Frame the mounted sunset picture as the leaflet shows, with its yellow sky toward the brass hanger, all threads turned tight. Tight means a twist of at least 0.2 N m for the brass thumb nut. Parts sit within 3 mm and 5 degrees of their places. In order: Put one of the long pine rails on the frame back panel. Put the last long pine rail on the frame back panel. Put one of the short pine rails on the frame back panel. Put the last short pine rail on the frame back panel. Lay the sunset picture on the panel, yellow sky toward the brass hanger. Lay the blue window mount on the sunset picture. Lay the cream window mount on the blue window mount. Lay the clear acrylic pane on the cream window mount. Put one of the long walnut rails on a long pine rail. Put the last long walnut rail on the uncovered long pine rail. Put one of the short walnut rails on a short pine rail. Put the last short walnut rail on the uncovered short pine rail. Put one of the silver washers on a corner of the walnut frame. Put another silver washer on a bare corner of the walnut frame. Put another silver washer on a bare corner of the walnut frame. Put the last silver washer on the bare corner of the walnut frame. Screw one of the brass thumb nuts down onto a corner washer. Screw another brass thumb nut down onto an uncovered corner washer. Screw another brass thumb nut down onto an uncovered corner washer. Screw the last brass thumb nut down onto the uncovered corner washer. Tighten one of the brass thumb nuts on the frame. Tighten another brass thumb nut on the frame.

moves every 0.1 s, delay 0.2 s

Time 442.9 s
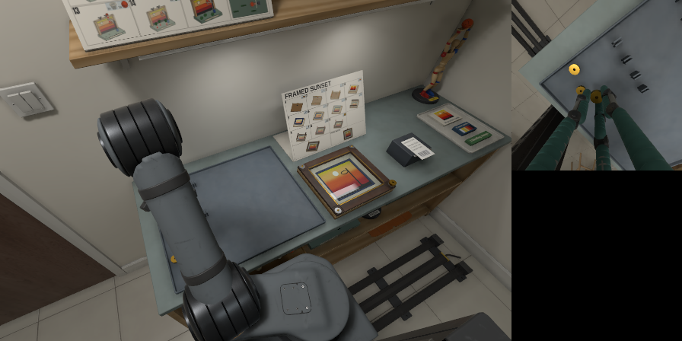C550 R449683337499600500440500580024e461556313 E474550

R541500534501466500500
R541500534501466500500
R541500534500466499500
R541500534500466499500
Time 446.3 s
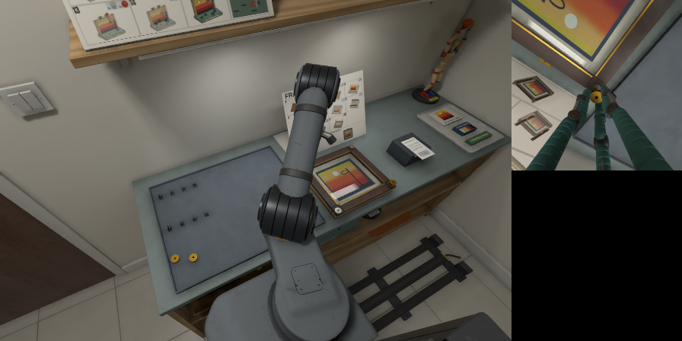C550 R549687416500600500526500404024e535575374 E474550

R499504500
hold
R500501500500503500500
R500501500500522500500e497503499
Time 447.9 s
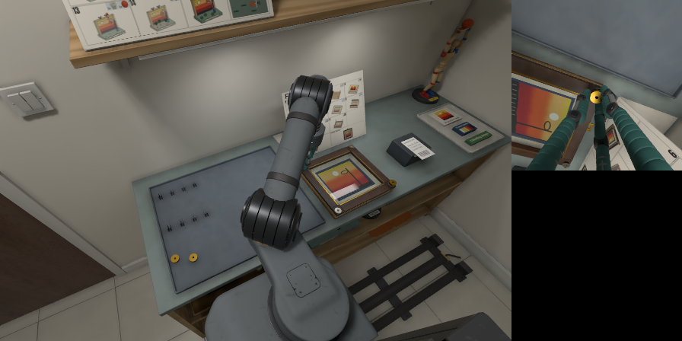C550 R550690417500600500400500509024e532581373 E474550

R500501500500553500500
R500500500500552500500
R500500500501553500500
R500500500501553500500
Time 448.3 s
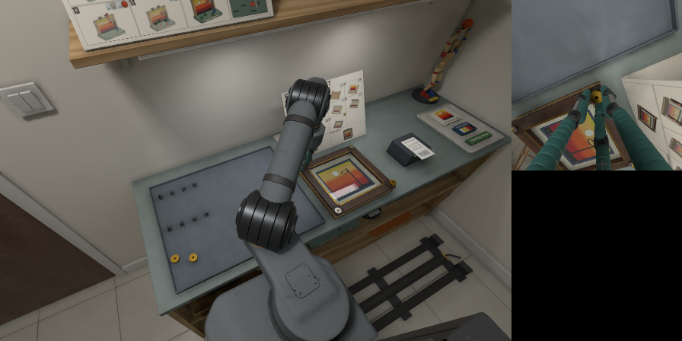C550 R550690417500600499438500578024e531583372 E474550

R500500500500553500500e496507496
R500500500500552500500
R500500500501552500500
R500500500500553500500
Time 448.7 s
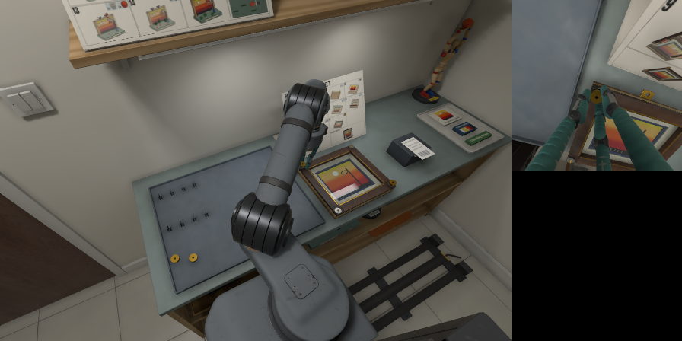C550 R550690416500600500513500599024e529586370 E474550

R500500500500553500500
R500500500500553500500
R500500500500553500500
R500500500500552500500
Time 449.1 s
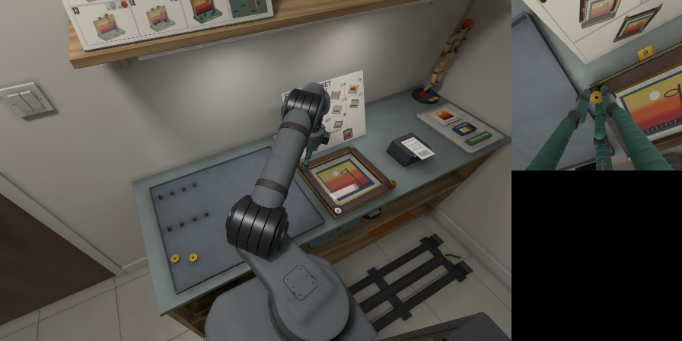C550 R550690416500600500580500559024e528588369 E474550

R500500500500548500500
R500500500500530500500
R500500500500511500500
hold
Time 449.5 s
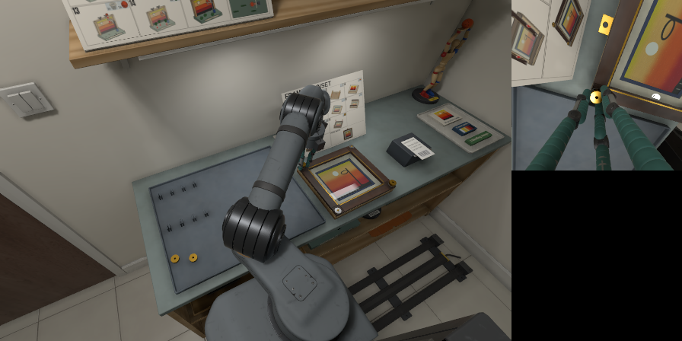C550 R550690416500600500599500486024e528590368 E474550

hold
R500500500500500500510
R500500500500496500500
R500500500500477500500e500500500
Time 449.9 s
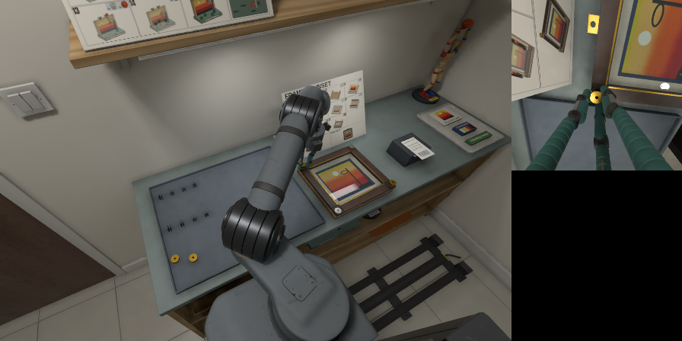C550 R550690416500600500597500476024e527590368 E474550

R500500500500457500500
R500500500500448500500
R500500500500447500500
R500500500500448500500
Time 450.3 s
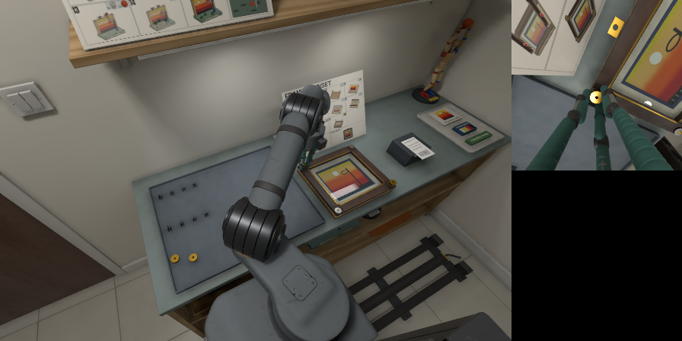C550 R550690416500600500598500520027e528590368 E474550

R500500500500447500500
R500500500500447500500
R500500500500447500500
R500500500500447500500
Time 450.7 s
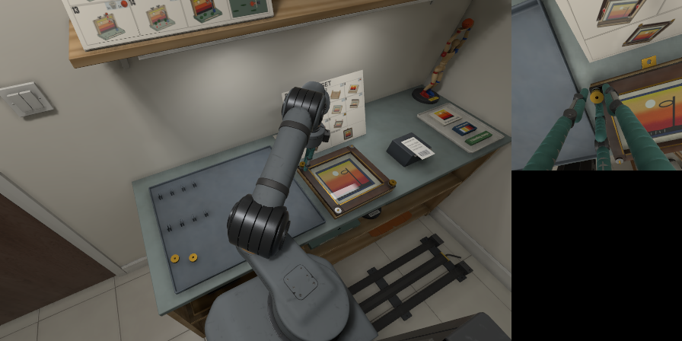C550 R550690416500600500553500585035e529587370 E474550

R500500500500448500500e501498501
R500500500500448501500
R500500500500447500500
R501500500500447500500
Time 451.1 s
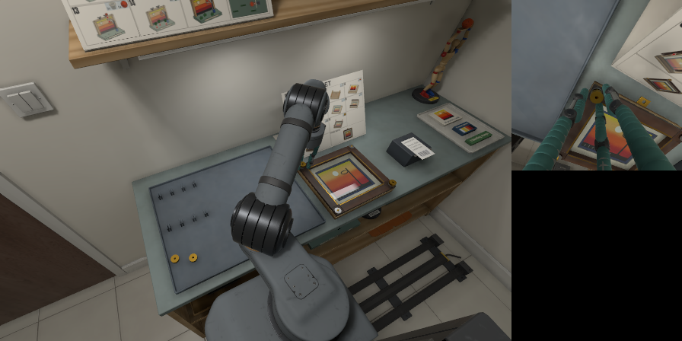C550 R550690416500600500477500597035e529585370 E474550

R500500500500447500500
R500500500500447500500
R499500500500447500500
R500500500500447500500
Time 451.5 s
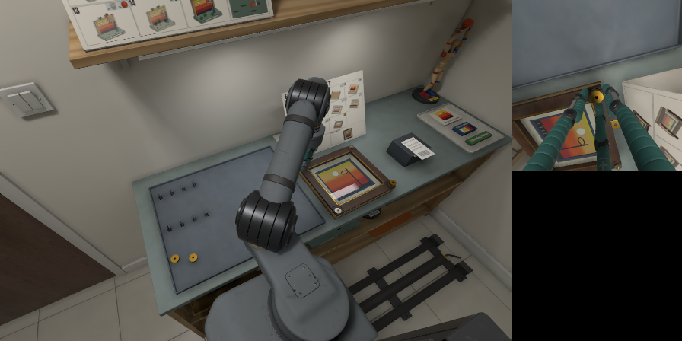C550 R550690416500600500413500550035e531583371 E474550

R501500500500447500500
R500500500499448500500
R500500500499448500500
R500500500500447500500
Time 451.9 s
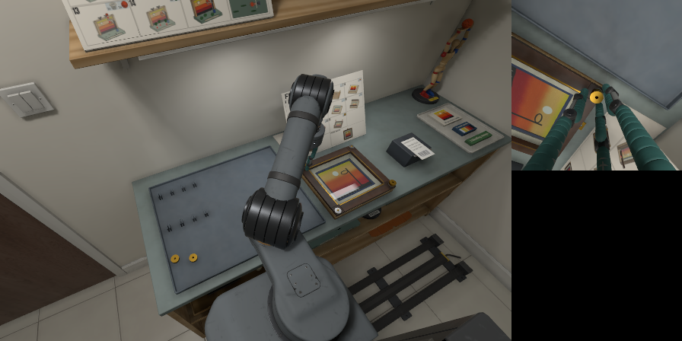C550 R550690416500600500404500472035e532580372 E474550

R500500500500447500500
R500500500500447500500
R500500500500447500500
R500500500500447500500e502499501
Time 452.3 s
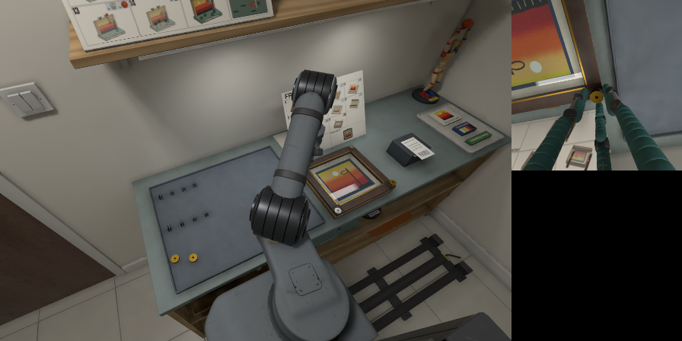C550 R550690417500600500453500411035e534578374 E474550

R500500500500451500488
R500500500500470500500
R500500500500494500500
R500500500500521500500
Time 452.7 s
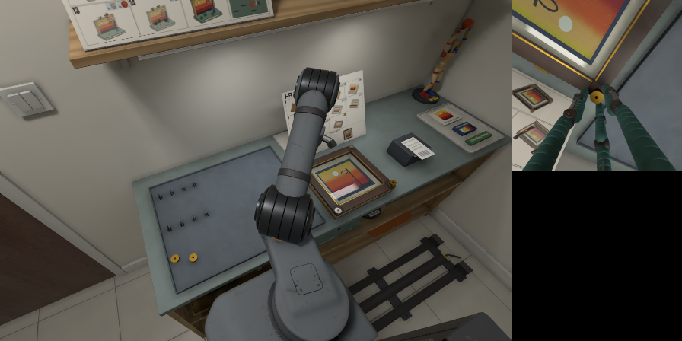C550 R550690417500600500525500403035e535577374 E474550

R500500500500542500500
R500500500500550500500
R500500500500552500500
R500500500500552500500
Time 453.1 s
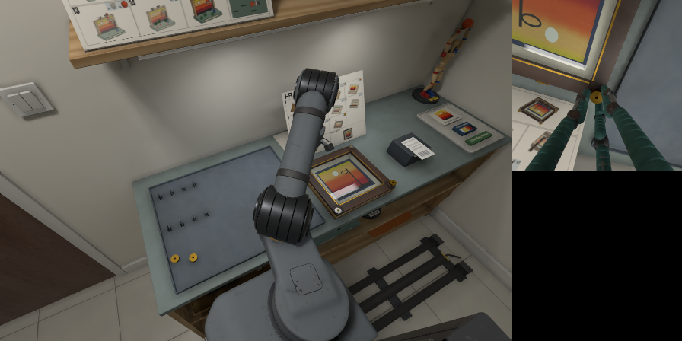C550 R550690416500600500486500401026e535577374 E474550

R500500500500552500496
R500499500500552501500
R500499500500552501500
R500499500500552500500
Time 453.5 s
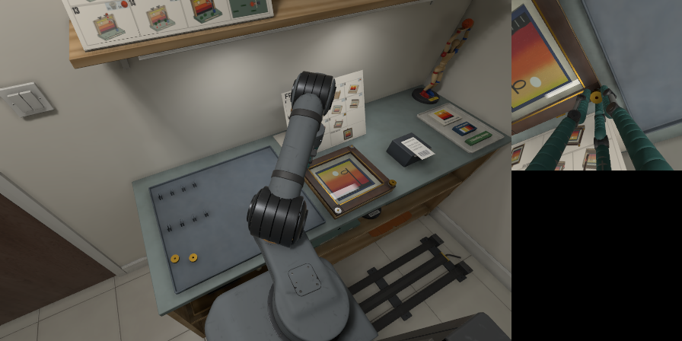C550 R550690416500600500420500440025e533579373 E474550

R500499500500552500500e495506496
R500499500500552500500
R500499500500552500500
R500499500500552500500
